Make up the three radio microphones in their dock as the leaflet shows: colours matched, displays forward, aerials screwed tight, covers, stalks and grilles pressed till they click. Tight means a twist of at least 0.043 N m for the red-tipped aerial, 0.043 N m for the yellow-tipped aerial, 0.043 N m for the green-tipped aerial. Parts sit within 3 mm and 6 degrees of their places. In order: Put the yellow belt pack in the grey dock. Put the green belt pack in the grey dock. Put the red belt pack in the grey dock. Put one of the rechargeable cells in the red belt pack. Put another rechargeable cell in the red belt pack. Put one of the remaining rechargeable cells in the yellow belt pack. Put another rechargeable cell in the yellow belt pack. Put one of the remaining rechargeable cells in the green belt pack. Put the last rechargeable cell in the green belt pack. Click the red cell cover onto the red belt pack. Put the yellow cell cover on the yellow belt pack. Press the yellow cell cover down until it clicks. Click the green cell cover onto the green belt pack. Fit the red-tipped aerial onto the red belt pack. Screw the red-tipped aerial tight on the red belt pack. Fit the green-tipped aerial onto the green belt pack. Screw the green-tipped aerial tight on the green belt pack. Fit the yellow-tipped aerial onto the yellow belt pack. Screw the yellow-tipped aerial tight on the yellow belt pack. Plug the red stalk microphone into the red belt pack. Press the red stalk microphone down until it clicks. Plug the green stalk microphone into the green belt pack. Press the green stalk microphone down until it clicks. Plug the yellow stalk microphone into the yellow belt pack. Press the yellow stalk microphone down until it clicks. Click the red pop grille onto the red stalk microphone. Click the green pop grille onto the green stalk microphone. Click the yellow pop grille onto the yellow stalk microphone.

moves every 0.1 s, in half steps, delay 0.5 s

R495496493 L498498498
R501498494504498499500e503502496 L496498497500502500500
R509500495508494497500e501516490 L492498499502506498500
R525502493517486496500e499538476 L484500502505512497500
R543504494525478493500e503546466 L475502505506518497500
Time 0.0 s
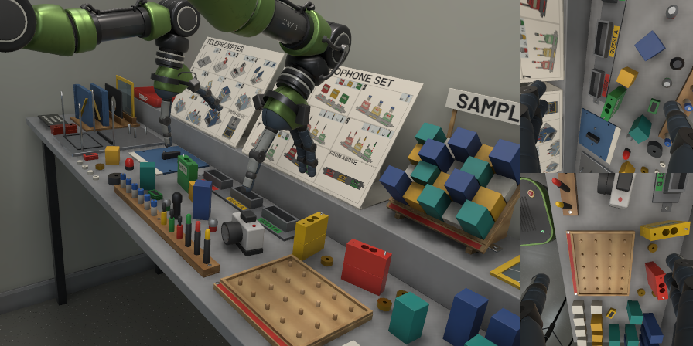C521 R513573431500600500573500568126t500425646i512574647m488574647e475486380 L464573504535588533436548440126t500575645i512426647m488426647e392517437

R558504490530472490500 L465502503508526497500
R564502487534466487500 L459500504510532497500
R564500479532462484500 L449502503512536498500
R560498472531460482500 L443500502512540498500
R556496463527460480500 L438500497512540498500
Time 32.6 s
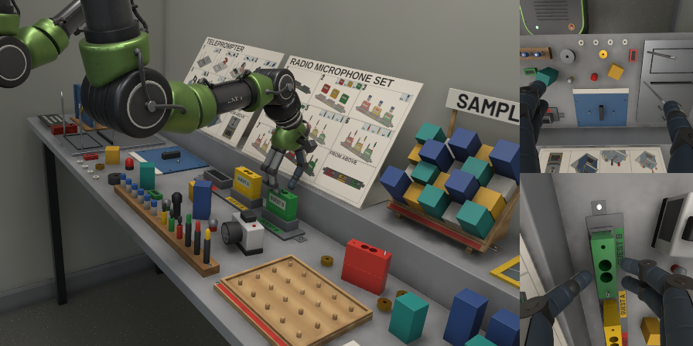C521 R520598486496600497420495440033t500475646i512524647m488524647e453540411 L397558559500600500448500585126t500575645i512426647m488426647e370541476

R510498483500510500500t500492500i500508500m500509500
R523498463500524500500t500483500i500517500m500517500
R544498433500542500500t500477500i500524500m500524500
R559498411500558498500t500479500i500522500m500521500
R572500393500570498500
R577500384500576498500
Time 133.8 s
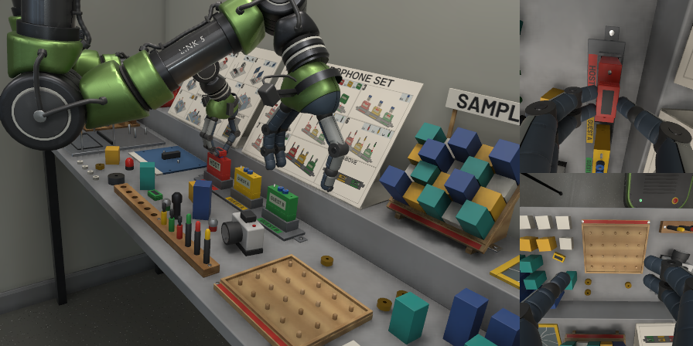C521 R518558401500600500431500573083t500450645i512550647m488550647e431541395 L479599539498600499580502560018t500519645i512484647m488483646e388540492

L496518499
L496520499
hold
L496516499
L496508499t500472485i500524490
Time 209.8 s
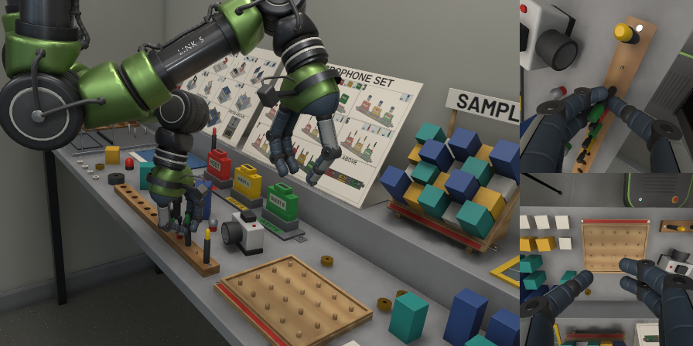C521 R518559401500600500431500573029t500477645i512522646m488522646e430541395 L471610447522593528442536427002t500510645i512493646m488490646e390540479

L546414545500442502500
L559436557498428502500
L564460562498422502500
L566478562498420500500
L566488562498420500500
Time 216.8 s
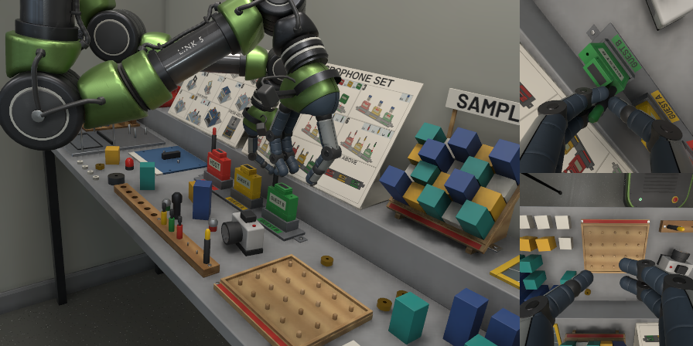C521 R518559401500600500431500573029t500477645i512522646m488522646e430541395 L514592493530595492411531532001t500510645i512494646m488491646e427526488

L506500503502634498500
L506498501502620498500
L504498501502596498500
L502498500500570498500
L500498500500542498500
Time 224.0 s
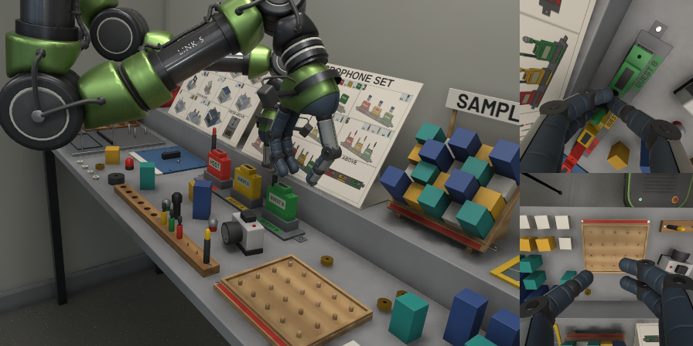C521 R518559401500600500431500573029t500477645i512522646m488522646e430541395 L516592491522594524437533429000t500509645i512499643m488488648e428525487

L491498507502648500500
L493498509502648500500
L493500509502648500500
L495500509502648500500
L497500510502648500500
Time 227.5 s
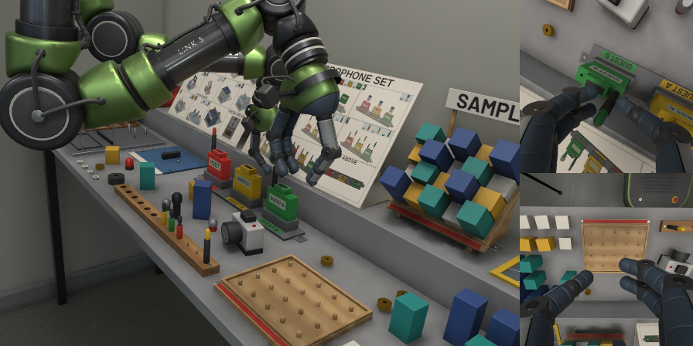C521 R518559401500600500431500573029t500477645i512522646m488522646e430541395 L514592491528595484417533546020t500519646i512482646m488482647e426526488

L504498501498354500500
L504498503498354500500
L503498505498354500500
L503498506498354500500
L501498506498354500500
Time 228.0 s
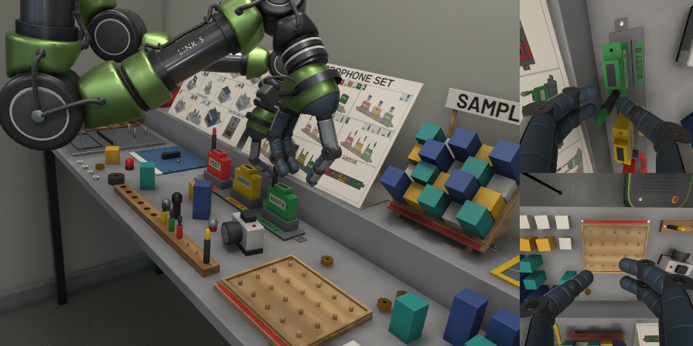C521 R518559401500600500431500573029t500477645i512522646m488522646e430541395 L516592491526594520423533445020t500519646i512482646m488482647e428525487

L501498508498354498500
L499498508498354498500
L497498508498362498500
L497498508498372498500
L495498507500392498500
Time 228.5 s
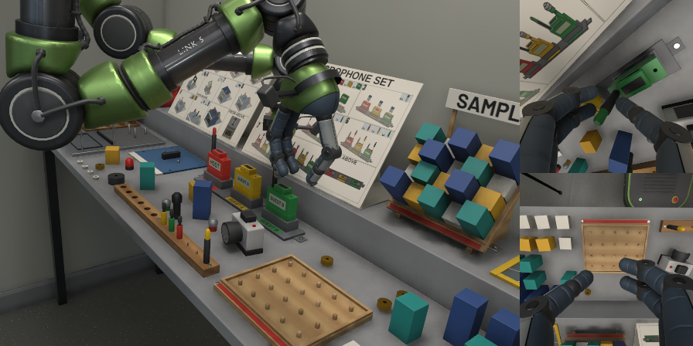C521 R518559401500600500431500573029t500477645i512522646m488522646e430541395 L517592492496594532509533406020t500519646i512482646m488482647e431523487

L495498505500416498500
L495498503500444498500
L496498501500470498500
hold
L496500499500496500500
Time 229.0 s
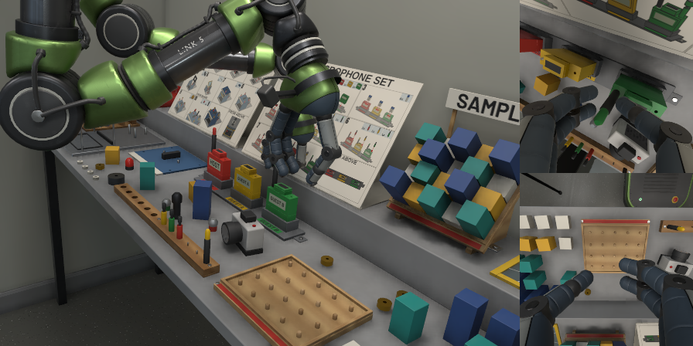C521 R518559401500600500431500573029t500477645i512522646m488522646e430541395 L516592493473595517579532447020t500519646i512482646m488482647e431523488

hold
hold
L498498500t500496500i500503501m500505500
Lt500495500i500504501m500506500
L498498502500502500500t500495500i500505500m500506500
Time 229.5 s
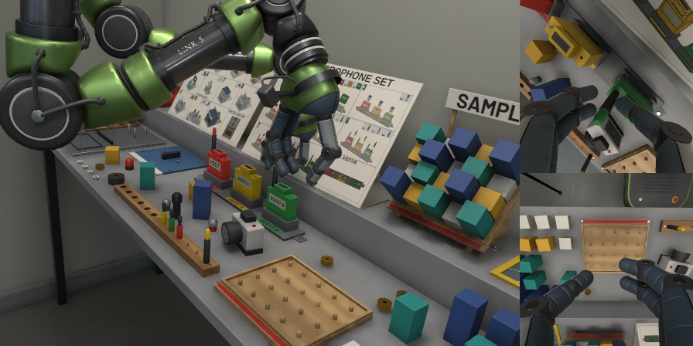C521 R518559401500600500431500573029t500477645i512522646m488522646e430541395 L516592494470595508592532475020t500519646i512482646m488482647e431523489

Lt500495500i500506500m500506500
L498498502500502500500t500495500i500506500m500506500
L498498500500502500500t500499500i500506500m500501500
L498498500500504500500i500506499
L496500499500506500500t500496499i500502499m500505498
L498500500500512500500t500492497i500503498m500508497
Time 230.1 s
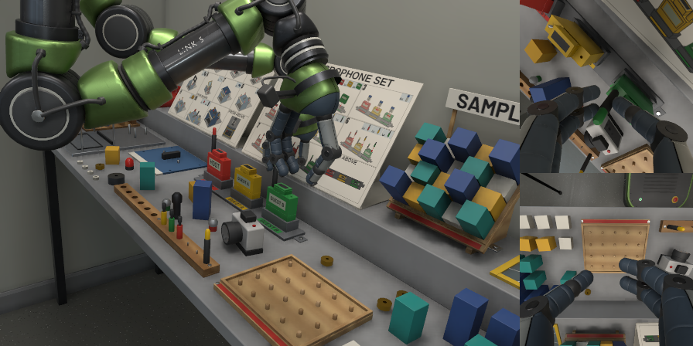C521 R518559401500600500431500573029t500477645i512522646m488522646e430541395 L516592494469595508591532475011t500514646i512486647m488487647e431523489

L498498500500522500500t500489495i500505497m500511496
L498498498500544500500t500489495i500506497m500512495
L499498496500568500500
L499498494500598500500i500502499
L497498492500624500500
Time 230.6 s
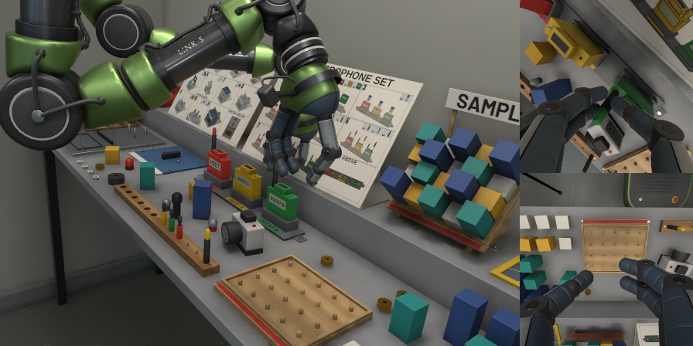C521 R518559401500600500431500573029t500477645i512522646m488522646e430541395 L516592494469595509591532473005t500512646i512493646m488488647e431523489

L495498491498638500500
L495498489498646500500
L493498491498648500500
L493498491498648500500
L491498493498648502500
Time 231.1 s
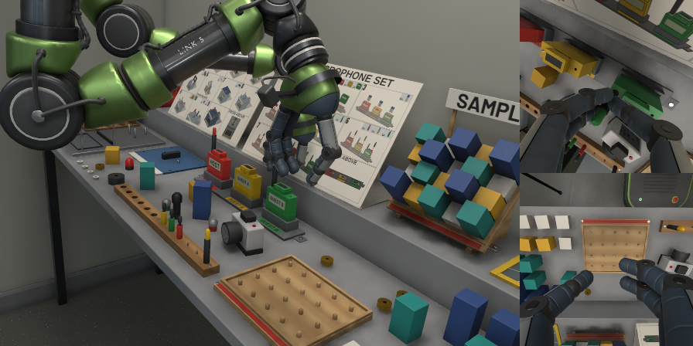C521 R518559401500600500431500573029t500477645i512522646m488522646e430541395 L516592493476594522570533437000t500510645i512499643m488488647e431523488

L491498495500648502500
L488498496500648502500
L486498498500648502500
L486498500500648502500
L488498502500648502500
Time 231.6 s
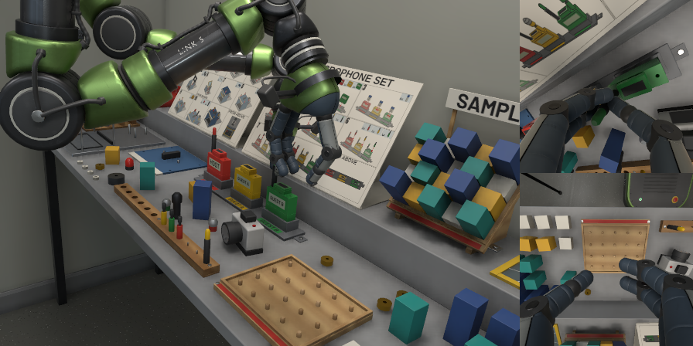C521 R518559401500600500431500573029t500477645i512522646m488522646e430541395 L516592492506595532481532407000t500510645i512499643m488488647e430524487

L488498502500648502500
L489498505500648502500
L491498507502648502500
L493498509502648502500
L495498509502648500500
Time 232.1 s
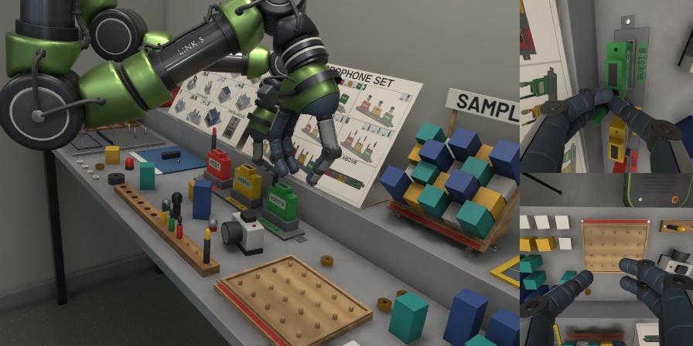C521 R518559401500600500431500573029t500477645i512522646m488522646e430541395 L515592491531595510410532471000t500510645i512499643m488488647e428525487

L497498510502648500500
L497498510502648500500
L499500508502646500500
L501500508502636500500t500492497m500513495
L503498506502622500500
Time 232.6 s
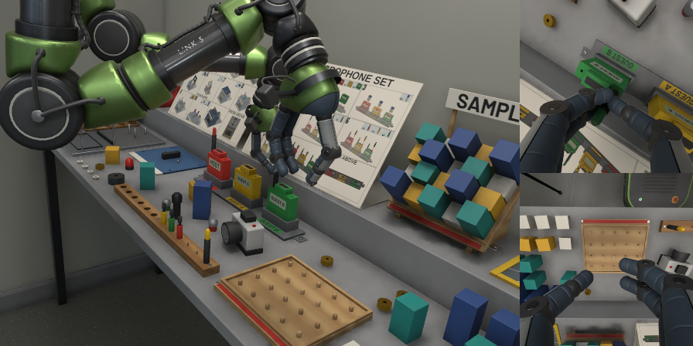C521 R518559401500600500431500573029t500477645i512522646m488522646e430541395 L514592492524595479430532564000t500510645i512499643m488488647e427526488

L501498506500598498500
L501498504500574498500
L500498502500544498500
L498498502
hold
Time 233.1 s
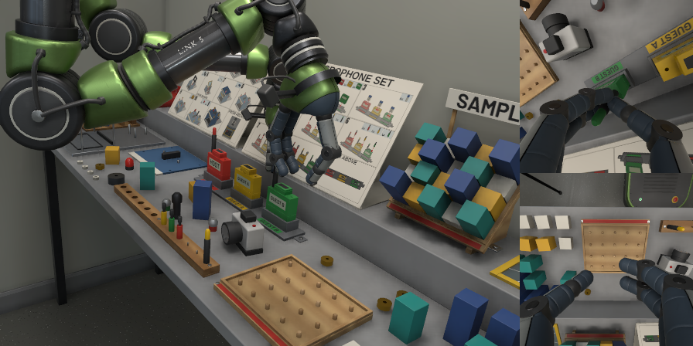C521 R518559401500600500431500573029t500477645i512522646m488522646e430541395 L514592493494595469518532593000t500510645i512499643m488488647e428525489

hold
hold
L496498499500496500500t500493497m500510496
L496498499500492500500t500498499m500503499
L496498499500480500500t500501500i500499500m500499500
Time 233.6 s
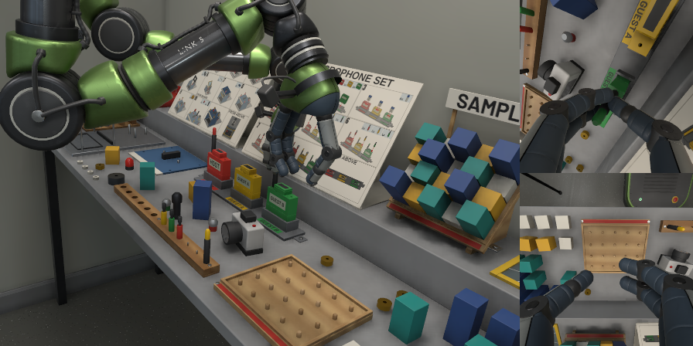C521 R518559401500600500431500573029t500477645i512522646m488522646e430541395 L514592494482595474554531578000t500511645i512499643m488489647e429525489

L494498499500468500500t500502500i500497500m500498500
L492498499500446500500t500503500i500496501m500497500
L492498499500424500500t500504500i500495501m500496500
L490498497500398500500t500507500i500489502m500495499
L491498495500380500500t500505500i500489502
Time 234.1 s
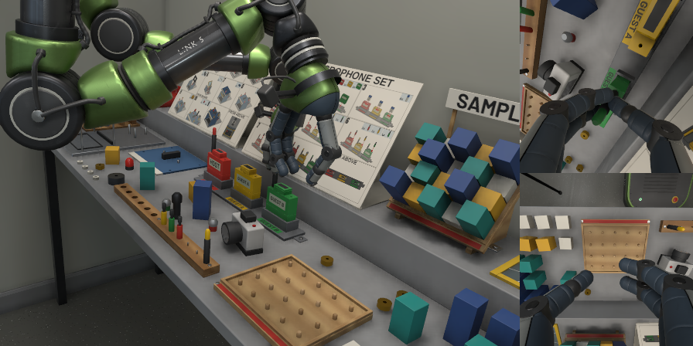C521 R518559401500600500431500573029t500477645i512522646m488522646e430541395 L514592494483595474551531580001t500512645i512499643m488488648e428525489

L491498493500368500500i500490502m500498499
L493498493500364500500
L495500493500362500500
L497500494500362502500
L499500492500362502500
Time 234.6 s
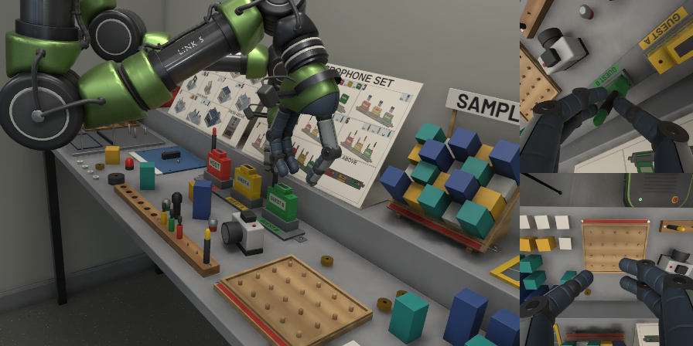C521 R518559401500600500431500573029t500477645i512522646m488522646e430541395 L513592493500595468500532595016t500519645i512488645m488482647e427526489

L501498492500362502500i500499500
L501498494500362502500
L503498496500362502500
L503498496500362500500
L505498497500362500500
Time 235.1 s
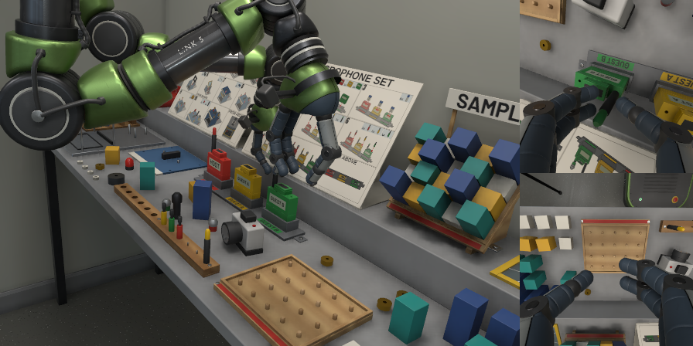C521 R518559401500600500431500573029t500477645i512522646m488522646e430541395 L514592491527595482421532553020t500519645i512483646m488482646e426526488

L504498499500362500500
L504498501498362500500
L504498503498362500500
L503498505498362500500
L503498505498362500500
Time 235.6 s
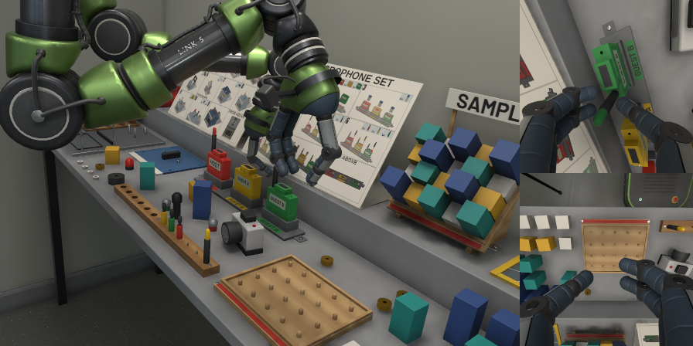C521 R518559401500600500431500573029t500477645i512522646m488522646e430541395 L515592490529595513413532464020t500519645i512482646m488482646e428525487

L503498506498360500500
L501498506498360498500
L499498508500364498500
L499498508500374498500
L499498506500386498500
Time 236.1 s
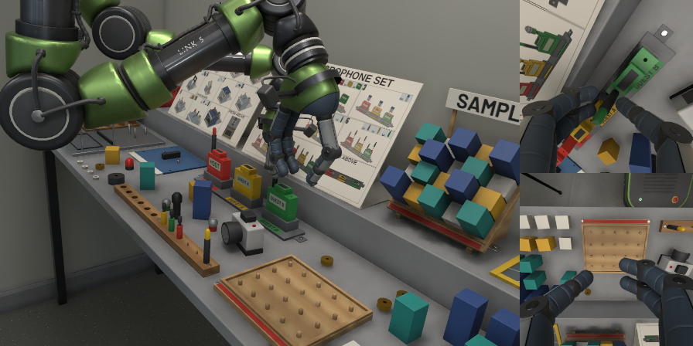C521 R518559401500600500431500573029t500477645i512522646m488522646e430541395 L516592492506595532482532407020t500519645i512482646m488482646e431523487

L497498506498408498500
L497498504498432498500
L495498503500460500500
L496498501500480500500
hold
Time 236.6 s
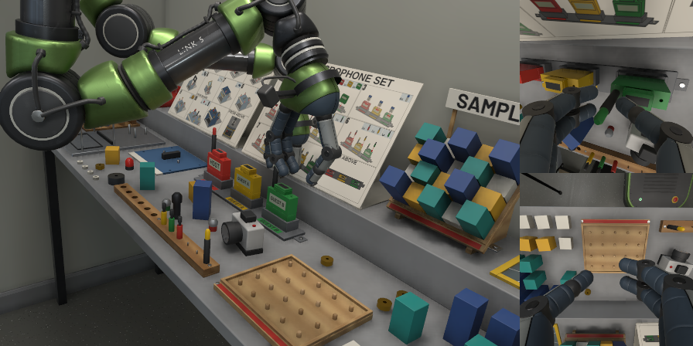C521 R518559401500600500431500573029t500477645i512522646m488522646e430541395 L516592493478595524565532431020t500519645i512482646m488482646e432523488

hold
hold
hold
L498500502t500495500i500504500m500504500
hold
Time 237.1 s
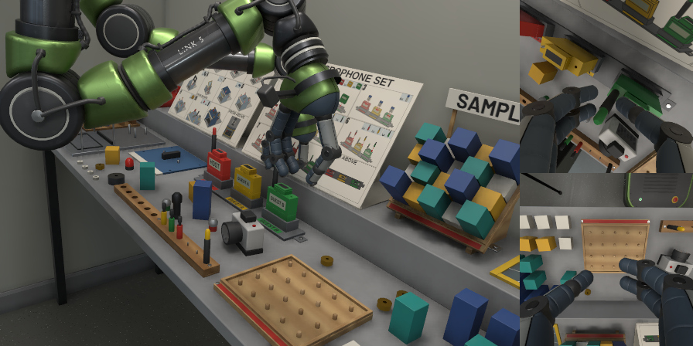C521 R518559401500600500431500573029t500477645i512522646m488522646e430541395 L516592493472595515583532454020t500519645i512482646m488482646e431523488

L498498502500502500500i500504500m500504500
Lt500495500i500504500m500505500
Li500504500
L498498502500502500500t500495500i500504500m500505500
L498498500500504500500t500501500i500504500m500499500
L496500499500506500500i500504501m500500499
L496500499500512500500i500504500
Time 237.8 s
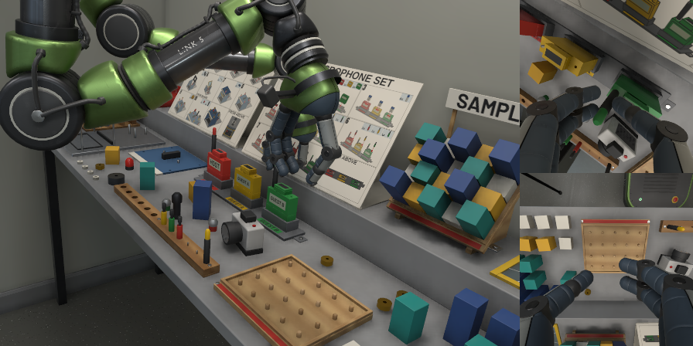C521 R518559401500600500431500573029t500477645i512522646m488522646e430541395 L516592493472595515583532454012t500515645i512486646m488486646e431523489

L496498499500524500500i500505500
L498498498500544500500t500491496i500505497m500506498
L499498496500568500500t500483493i500509495m500512496
L497498494500600500500t500487494i500506496m500510496
L495498491500624500500t500491496m500511496
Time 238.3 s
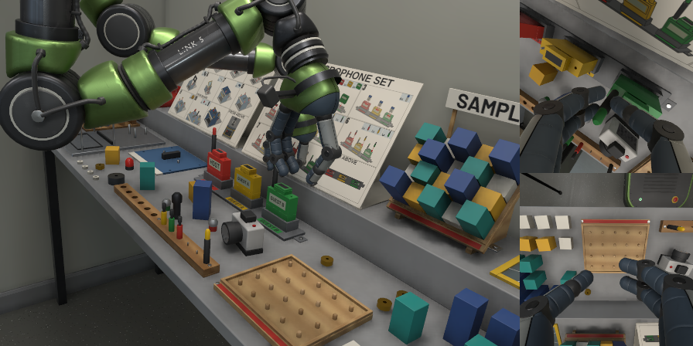C521 R518559401500600500431500573029t500477645i512522646m488522646e430541395 L516592493472595516581532452007t500514646i512492647m488487647e432522488

L493498491500640500500t500491496m500512495
L493498491498646500500t500489495i500504498m500514494
L491498491498648500500t500487494i500505498m500516494
L491498493498648502500t500485493i500507497m500517493
L489498494500648502500t500483491i500507496m500519491
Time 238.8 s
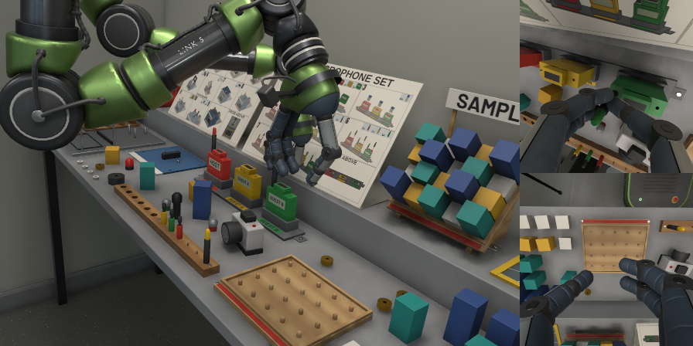C521 R518559401500600500431500573029t500477645i512522646m488522646e430541395 L517592493482595527553533421000t500509644i512499643m488487646e431523488

L488498496500648502500i500507496
L488498498500650502500m500520491
L488498500500650502500t500484492
L488498502500648502500
L487498504500648502500
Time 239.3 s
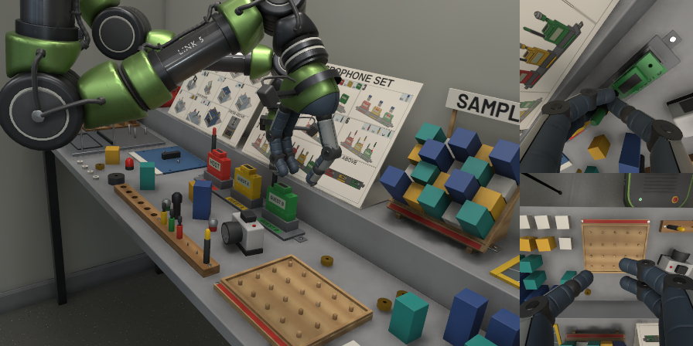C521 R518559401500600500431500573029t500477645i512522646m488522646e430541395 L516592492514595529459533415000t500509644i512501643m488488646e429524487

L489498507502648500500
L491498507502650500500
L493498509502650500500
L493498509502650500500
L495498509502650500500
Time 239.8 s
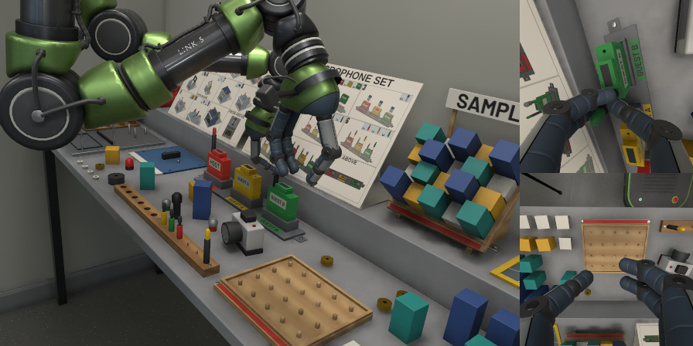C521 R518559401500600500431500573029t500477645i512522646m488522646e430541395 L515592491532595502406532495000t500508644i512502642m488488646e427525488

L499498510502648500500
L501498508502638500500
L501500508502622500500
L501500506502602498500
L499498504502584498500
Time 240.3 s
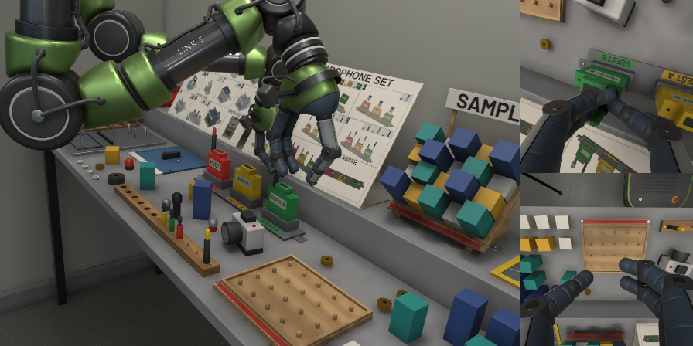C521 R518559401500600500431500573029t500477645i512522646m488522646e430541395 L514592492518595473450533580000t500508644i512502642m488488646e427526488

L500498502502564498500
L500498502500548498500
L500498502500530498500
hold
Lt500485493m500520490
